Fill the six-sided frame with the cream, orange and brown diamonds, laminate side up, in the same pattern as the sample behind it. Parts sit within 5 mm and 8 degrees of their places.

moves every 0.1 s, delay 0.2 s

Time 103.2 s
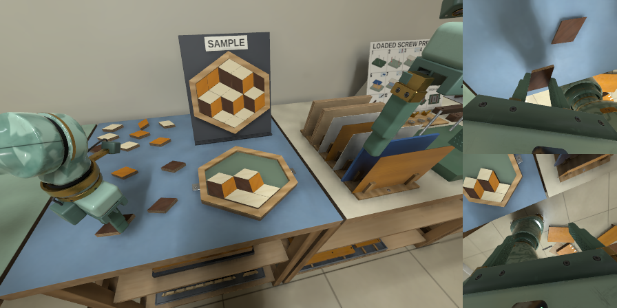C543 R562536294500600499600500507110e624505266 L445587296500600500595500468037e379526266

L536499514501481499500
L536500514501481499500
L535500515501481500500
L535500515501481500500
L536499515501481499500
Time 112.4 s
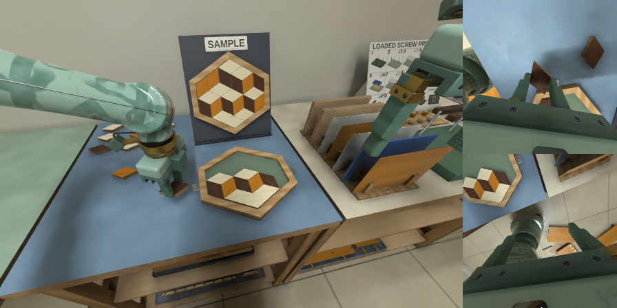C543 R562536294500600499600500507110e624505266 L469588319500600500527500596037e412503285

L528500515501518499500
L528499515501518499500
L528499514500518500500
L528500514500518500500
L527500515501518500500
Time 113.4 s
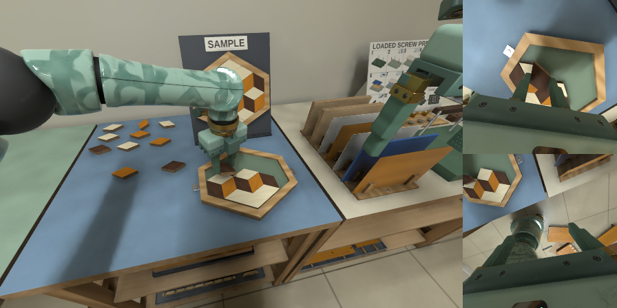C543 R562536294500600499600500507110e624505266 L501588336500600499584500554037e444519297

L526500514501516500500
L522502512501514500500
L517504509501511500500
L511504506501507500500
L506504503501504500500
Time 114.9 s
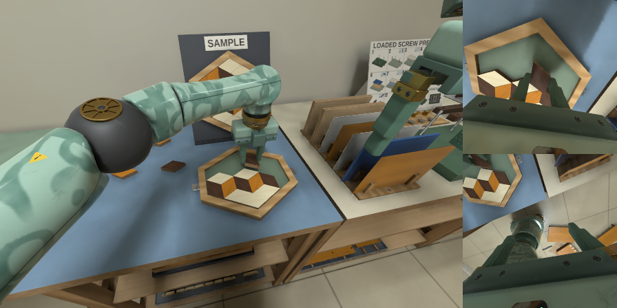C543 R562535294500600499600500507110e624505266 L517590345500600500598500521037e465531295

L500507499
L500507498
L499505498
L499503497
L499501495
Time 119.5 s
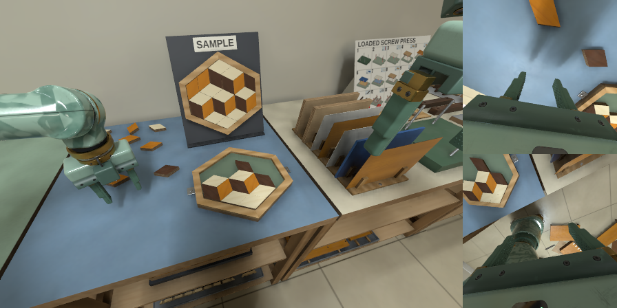C543 R562535294500600499600500507110e623505264 L438587313500600500580500559055e382519272

B518540431
B517538436
B515533445
B511526456
B507518470
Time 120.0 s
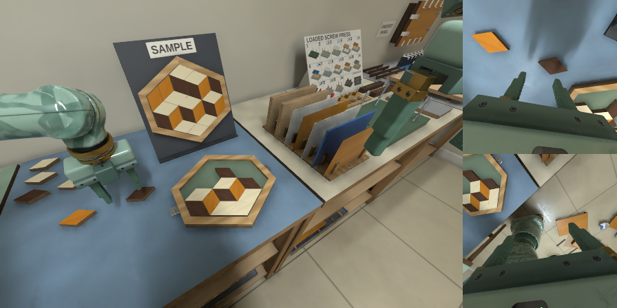C543 R562535294500600499600500507110e624505264 L438587313500600500580500559055e383519271

B503508486
hold
hold
L494499499500502500500 B500500500
L486500500500505500500
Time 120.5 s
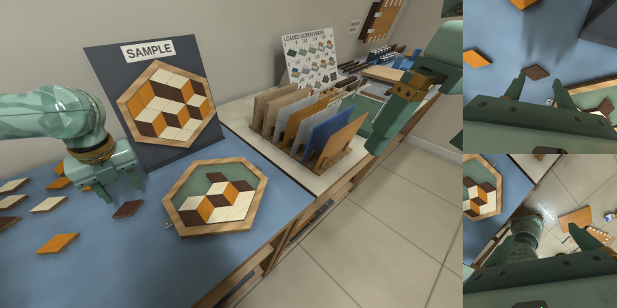C543 R562535294500600499600500507110e624505266 L438587313500600500580500559055e383519268

L478501500500508500500
L471500500500511500500
L462500500500514500500
L455501500500516500500
L452501500499517500500
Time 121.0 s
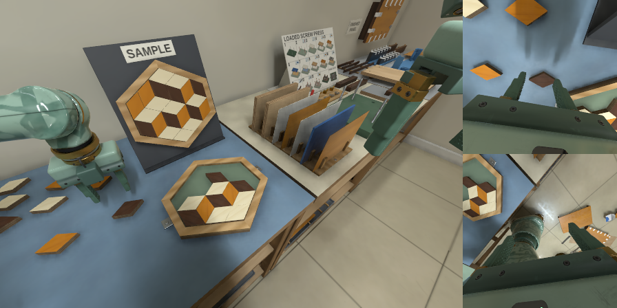C543 R562535294500600499600500507110e624505266 L427587314500600500588500547055e376523260

L453501500499517500500
L454501500500517500500
L453500500500517500500
L453500500500518501500
L453500500500518501500
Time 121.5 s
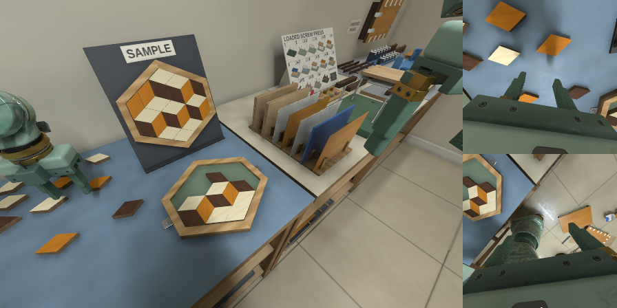C543 R562535294500600499600500507110e624505266 L401588314501600500599499517055e369529248

L453501500500517500500
L453500501500517500500
L453501500500518501500
L455502501500517500500
L460505501500515500500
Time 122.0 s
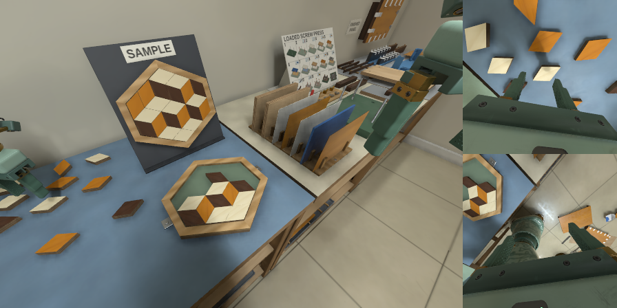C543 R562535294500600499600500507110e624505266 L375588314500600500599500484055e367532242

L467507501500512501500
L478508500501508501500e500500502
L488508500501505501500
L494505500
L498503500
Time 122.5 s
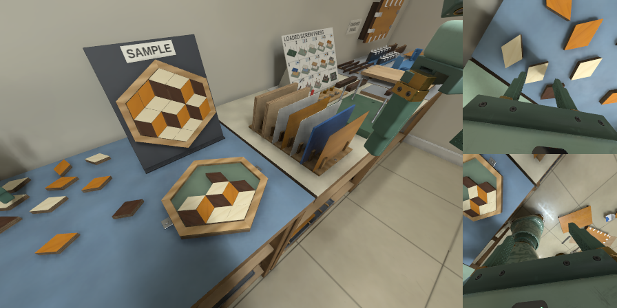C543 R562535294500600499600500507110e624505266 L357592315500600500593500462055e367533243

L501501500500500500500
L501500500
hold
hold
hold
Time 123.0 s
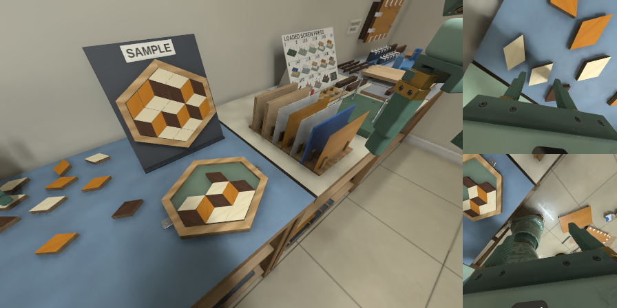C543 R562535294500600499600500507110e624505266 L356593315500600500592500461055e367533243

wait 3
L501500501
hold
L500499500
hold
L500500499
L500505499500501500500
L500510499
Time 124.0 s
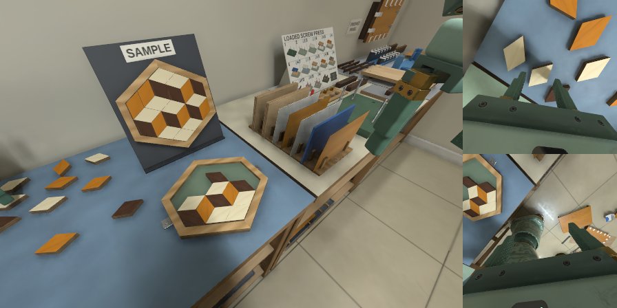C543 R562535294500600499600500507110e624505266 L356593315500600500592500461055e367533243

L500510500500501500500
L500508500
L500504499
L500501499
hold
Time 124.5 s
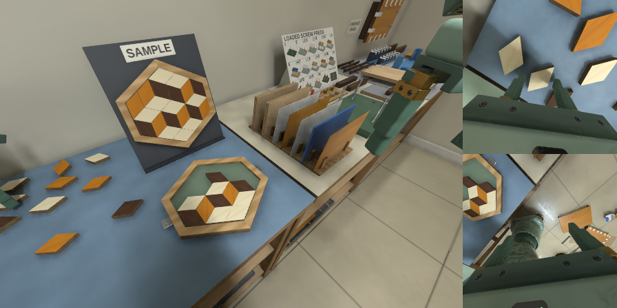C543 R562535294500600499600500507110e624505266 L356598315500600500592500460055e367535244

hold
L500500500500500500460
L500500500500500500460
L500499499500500500460
L501499499500500500490
L501496500500500500490
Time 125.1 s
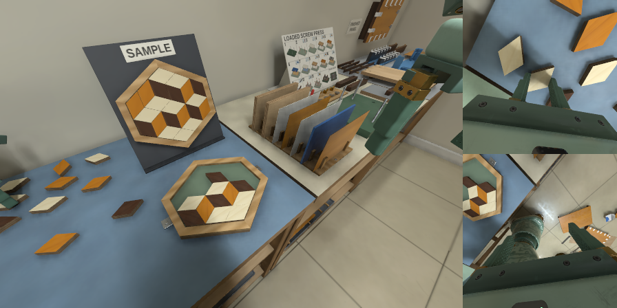C543 R562535294500600499600500507110e624505266 L356598315500600500592500460037e367535244

L502489500500500500490
L508482500
L517476501
L530477502
L543483502
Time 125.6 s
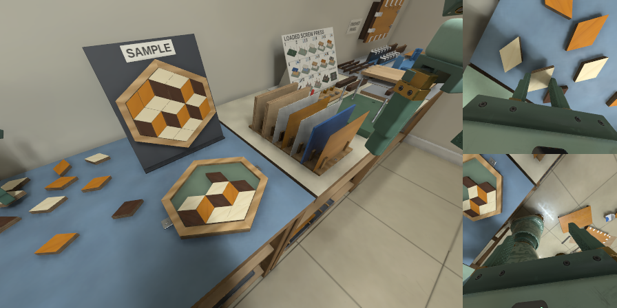C543 R562535294500600499600500507110e624505266 L360591315500600500592500460037e367533243

L551491503
L554496503
L555499503e505492512
L555500503
L555500503
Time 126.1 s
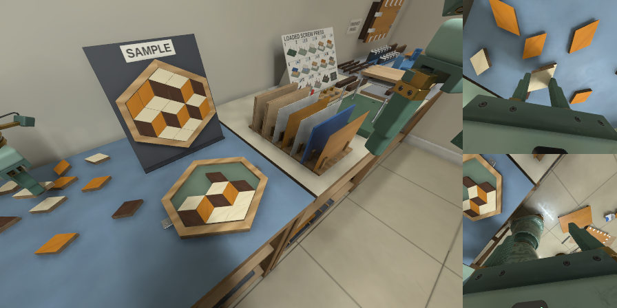C543 R562535294500600499600500507110e624505266 L387586317499600500592500460037e369530247

L555500503
L555500503
L555500502501500500500
L555499503
L555499503e522489530
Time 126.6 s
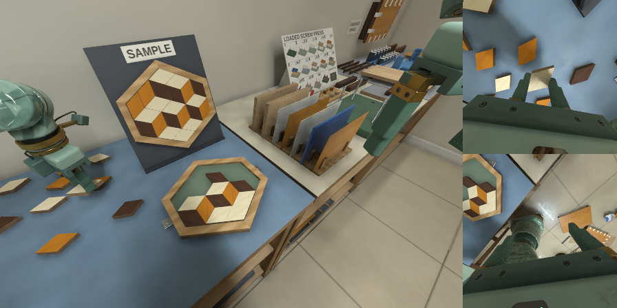C543 R562535294500600499600500507110e624505266 L414587318499600500592500460037e373528257

L555499503
L554499503
L554499503
L554499503501499499500
L555499504
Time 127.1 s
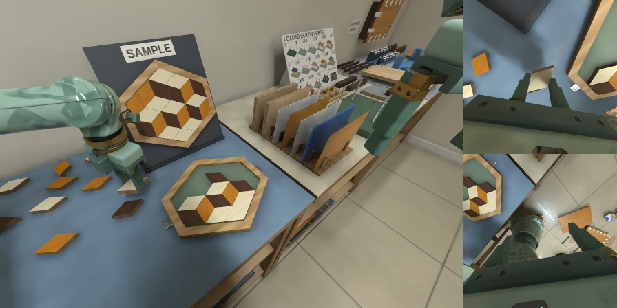C543 R562535294500600499600500507110e624505266 L447586320499600500592501460037e390522277

L555500504
L550500503
L542501502
L532502501
L522502501
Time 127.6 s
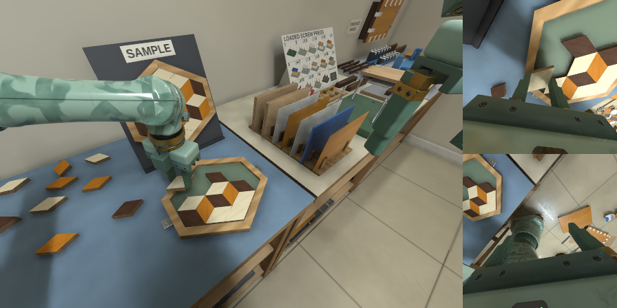C543 R562535294500600499600500507110e624505266 L475587322500600500592500461037e411519290

L513502501
L506502500
hold
hold
hold
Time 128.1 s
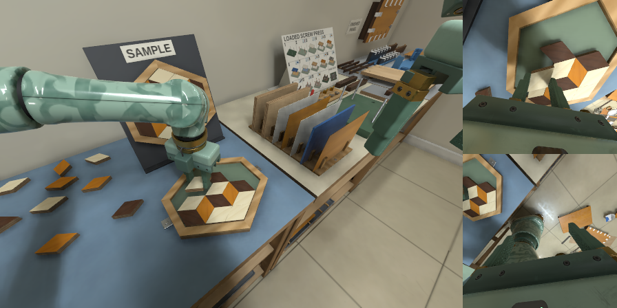C543 R562535294500600499600500507110e624505266 L482588322500600500592500461037e417520293

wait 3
L499505500
L498511500500501500500
L498512500
L499509499
L501506499
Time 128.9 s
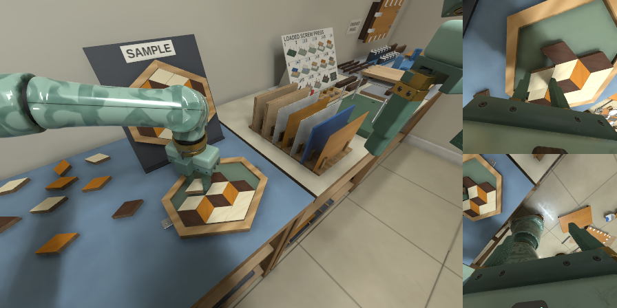C543 R562535294500600499600500507110e624505266 L481592322500600500592500460037e416522293

L502505498
L504503497
L505501496
hold
L500499499
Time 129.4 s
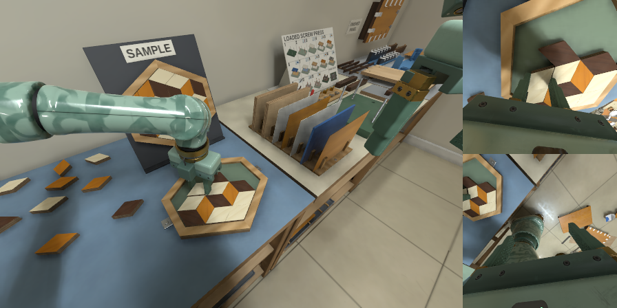C543 R562535294500600499600500507110e624505266 L483594321500600500592500460037e417524293

hold
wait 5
L500500499500500500518
hold
hold
hold
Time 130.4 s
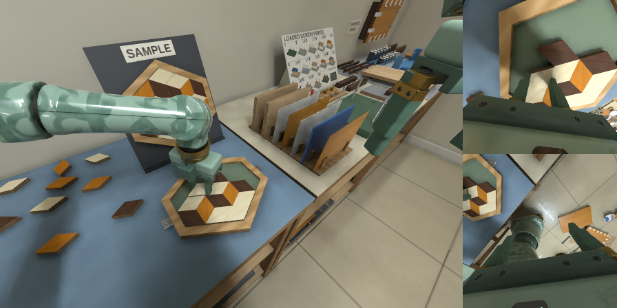C543 R562535294500600499600500507110e624505266 L483594321500600500592500460039e417524293

L498496499500499500500
L494491499500498500500
L486487499500495500500
L474486499500491500500
L462489499500487500500
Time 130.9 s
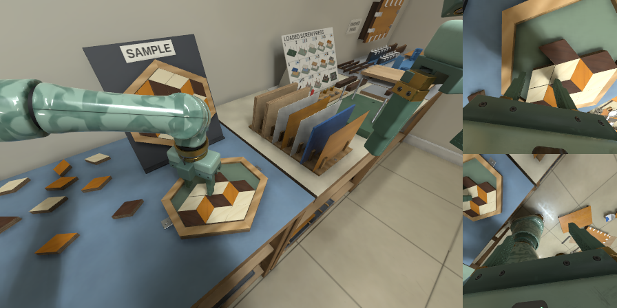C543 R562535294500600499600500507110e624505266 L481593321500600500592500461055e416522293

L452494500500483500500
L446498501500481500500
L445499503500481501500
L446499504500481501500
L446499505500481501500
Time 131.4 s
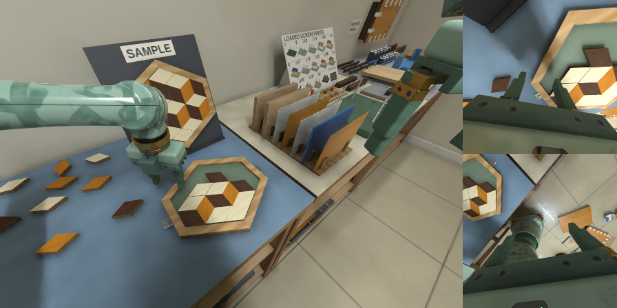C543 R562535294500600499600500507110e624505266 L457588322501600501600499490055e396519281

L446500506499481501500
L447500508500481500500
L447500510500481500500
L447499511500481501500
L448499513500481501500
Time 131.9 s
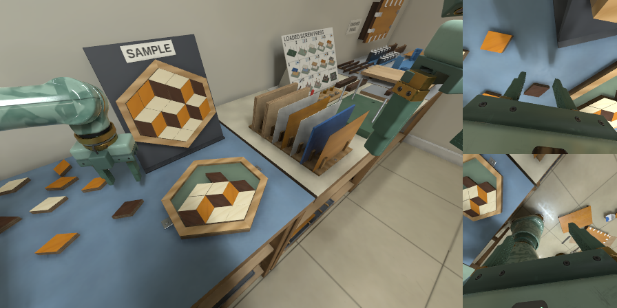C543 R562535294500600499600500507110e624505266 L427588326501600500596499526055e382521268

L449499514500480501500
L449500515500481501500
L449500517501481501500
L450500519501481501500
L450500521500481501500e510502513
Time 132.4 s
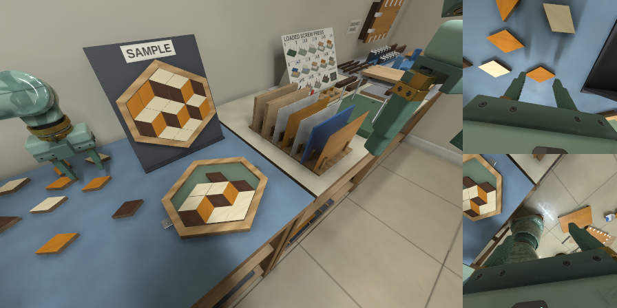C543 R562535294500600499600500507110e624505266 L399588334501600500580500559055e379524265

L454502520500483501500
L462505518501485501500
L472508514501489501500
L483509510501493501500
L492508506
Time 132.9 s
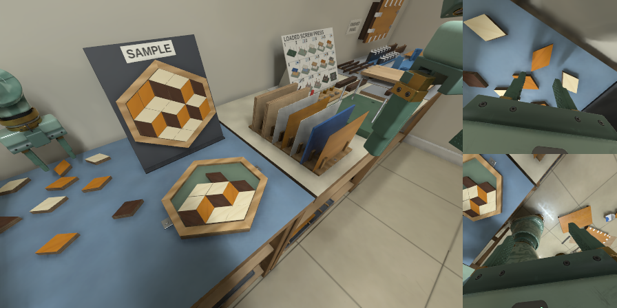C543 R562535294500600499600500507110e624505266 L376590343501600499559500581055e384527272

L498505503
L500502500500500501500
hold
hold
hold
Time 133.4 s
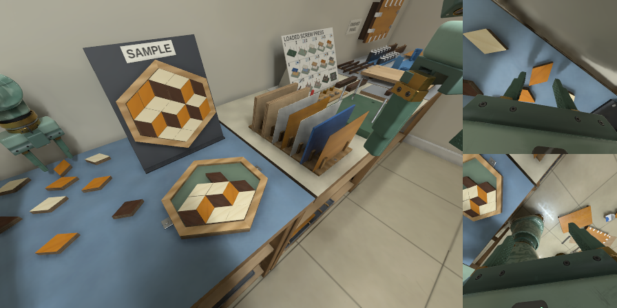C543 R562535294500600499600500507110e624505266 L371594346500600500553500584055e387530276

hold
hold
L500505501
L499511501
L499512501
L500509500
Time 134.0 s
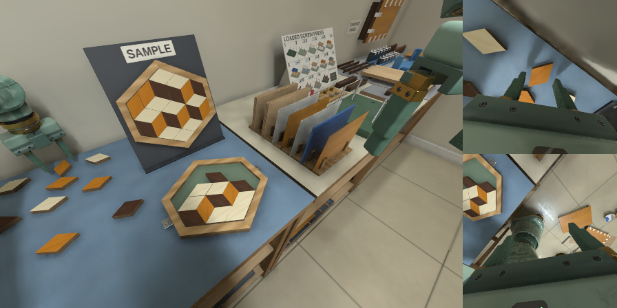C543 R562535294500600499600500507110e624505266 L371596346500600500554500584055e388532276

hold
hold
hold
L500500499500500500460
L500500499500500500460
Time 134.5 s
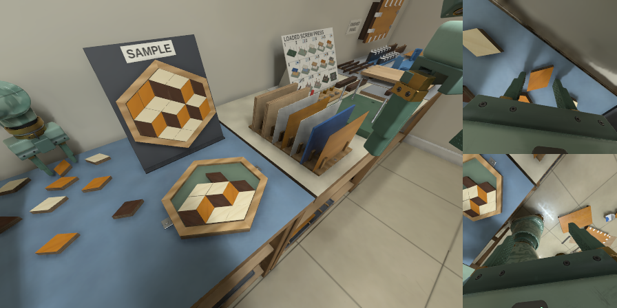C543 R562535294500600499600500507110e624505266 L371598346500600500554500584055e388533277

L500499500500500500460
hold
L501496499
L502489498
L507482496
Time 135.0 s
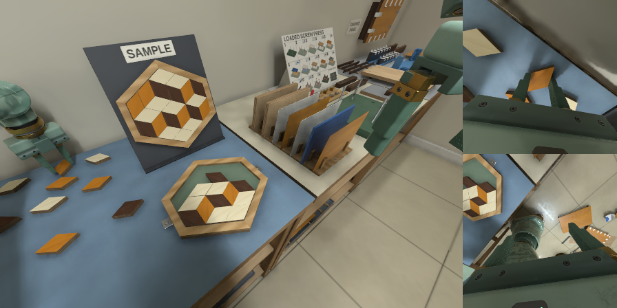C543 R562535294500600499600500507110e624505266 L371598346500600500554500584037e388533276

L516476492500501500500
L527476487500502500500
L540482482500503499500e487479481
L549489479500504499500
L553495479499504499500
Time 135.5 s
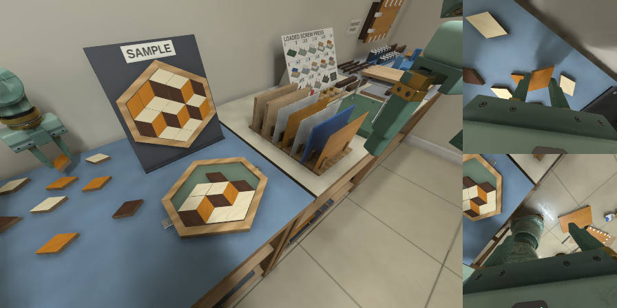C543 R562535294500600499600500507110e624505266 L382587341499600501556500583037e382524269

L553499481499504499500
L553500482500504499500
L554500483500504499500
L555499485500504499500
L556500487499504499500
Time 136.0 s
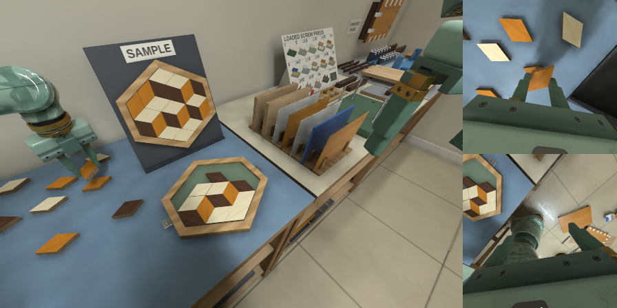C543 R562535294500600499600500507110e624505266 L411586331499600501562500578037e381519266

L556500489499504499500
L556500491500504500500
L557499492500504500500
L556499494500504499500
L556500495500504499500e534490523
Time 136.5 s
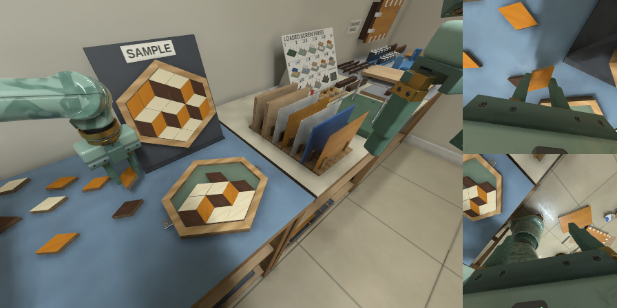C543 R562535294500600499600500507110e624505266 L438586325499600500567501574037e388515273

L556500497500504499500
L557499499500504499500
L556499501501504500500
L555499503501504500500
L556499504501504499500
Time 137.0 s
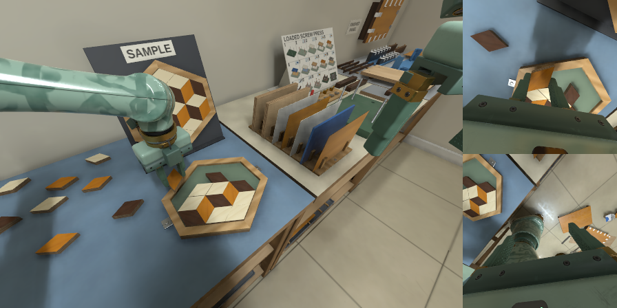C543 R562535294500600499600500507110e624505266 L472586324499600500573501568037e413511288

L556499505500504499500
L555500507500504499500
L555499510501504500500
L551501510501503500500
L544502509501503499500
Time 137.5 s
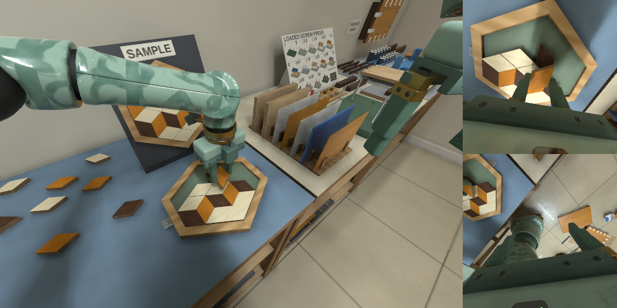C543 R562535294500600499600500507110e624505266 L502587327499600499578501563037e440514295

L532504508501503499500
L520505506
L511504504
L504502502
L501501500
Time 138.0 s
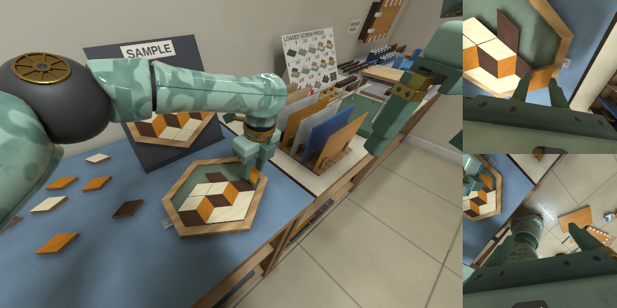C543 R562535294500600499600500507110e624505266 L518589330500600500580500560037e457520295

hold
hold
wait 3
L500504500500501500500
L500508499500502500500
L500508499
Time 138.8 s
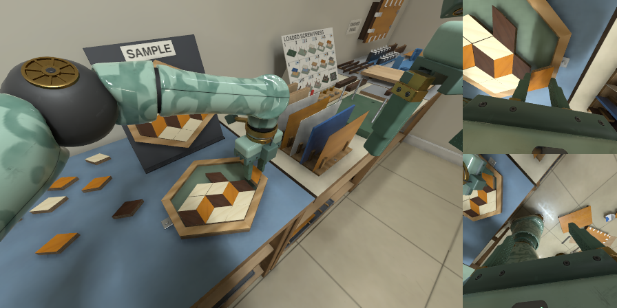C543 R562535294500600499600500507110e624505266 L519589331500600500580500560037e457520295

L499505499
L498503499
L496502500
L497503500
L499504499
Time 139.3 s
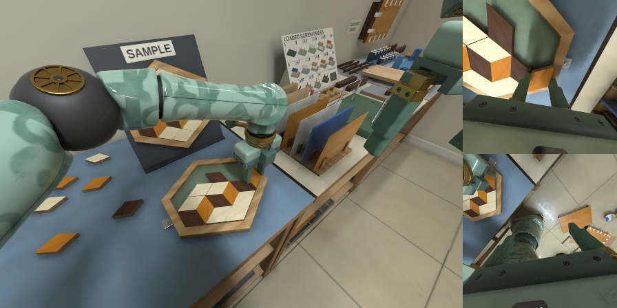C543 R562535294500600499600500507110e624505266 L518593330500600500581500558037e456522296

L501503498
L502501497
hold
L500499499
hold
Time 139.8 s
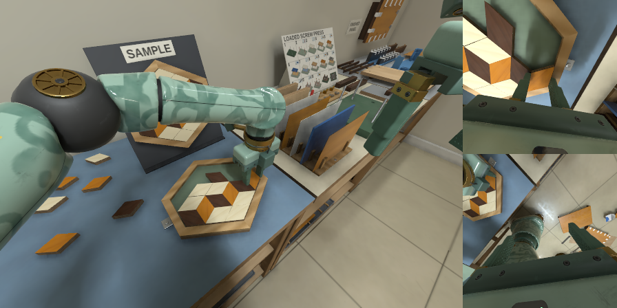C543 R562535294500600499600500507110e624505266 L518595330500600500581500559037e456523296

hold
L500499500500500500518
hold
hold
hold
L499498499
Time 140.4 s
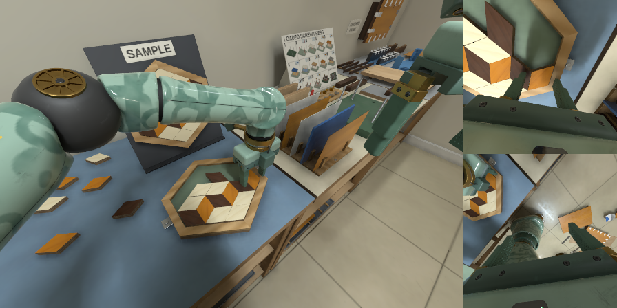C543 R562535294500600499600500507110e624505266 L518594330500600500581500558055e456523296

L495494498500499500500
L490489497500498500500
L479487495500496500500
L467488494500494500500
L455493491500492500500
L447497489500491500500
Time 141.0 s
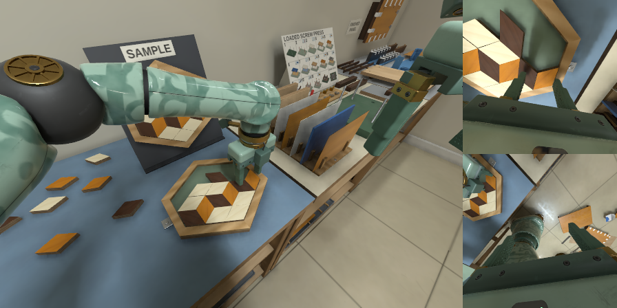C543 R562535294500600499600500507110e624505266 L511590329500600500578500562055e446517296

L445498488499490500500
L444499488499490500500
L445500489499490500500
L445500489499490501500
L444500488500490501500
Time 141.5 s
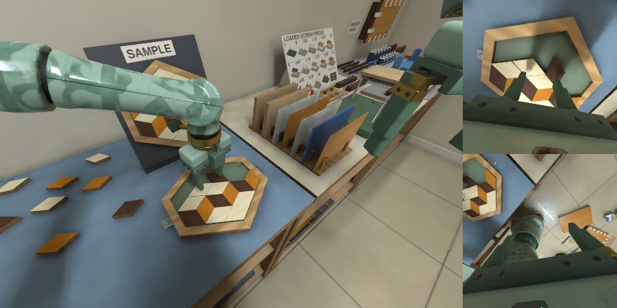C543 R562535294500600499600500507110e624505266 L483589323501600500567499575055e419511290

L444500488500490501500
L444500488499490500500
L445499488499490500500
L445500488499490501500
L444500489500490501500
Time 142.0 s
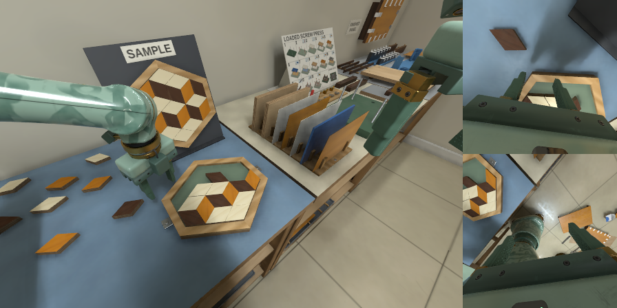C543 R562535294500600499600500507110e624505266 L453589318501600500551499586055e394510276

L445500489500490501500
L444500488499490501500e467516463
L445500488499490500500e468525462
L444500489500490500500e473524461
L443500489500490501500e479519463
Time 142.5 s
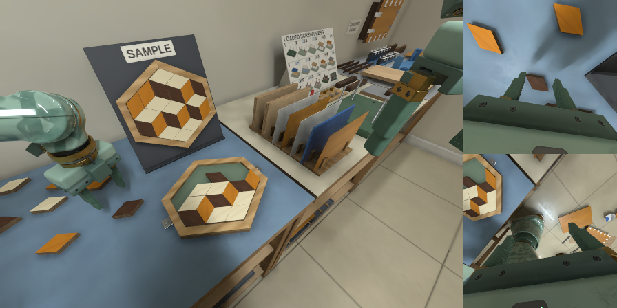C543 R562535294500600499600500507110e624505266 L423588312501600500535500594055e375518256

L445500489499490501500e482519465
L444500489499490501500e487520467
L444500489500490501500
L444500488500490501500
L446502488499490501500
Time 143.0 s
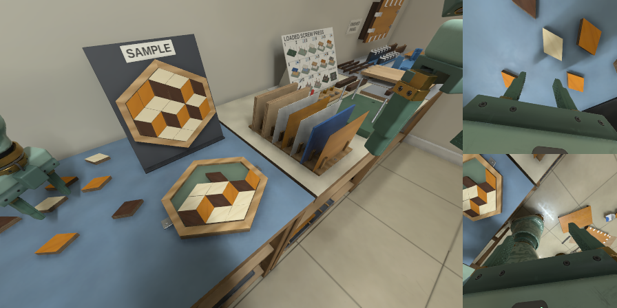C543 R562535293500600499600500507110e624505266 L393588306501600500516500599055e366528236

L453505491499491501500
L463507493500493501500
L475508495500496501500
L485508496500497501500
L494506498
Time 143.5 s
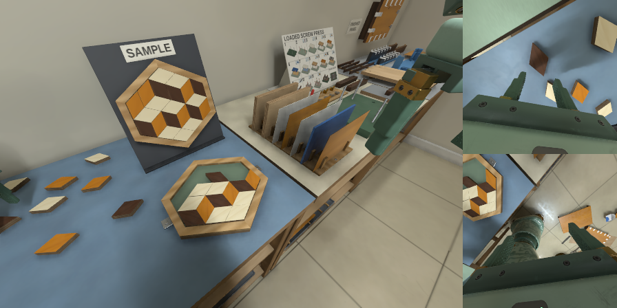C543 R562535293500600499600500507110e624505266 L368591301501600500501500600055e364533228

L498503499
hold
L500500500
hold
hold
hold
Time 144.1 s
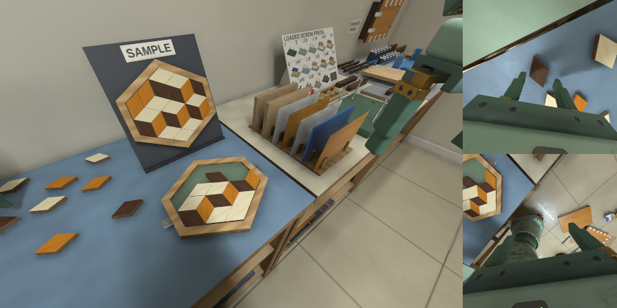C543 R562535293500600499600500507110e624505266 L366593301500600500499500600055e364534228

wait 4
L498502499500501500500
L496504497
L497505497500501500500
L499505499
L500507499
L500507499
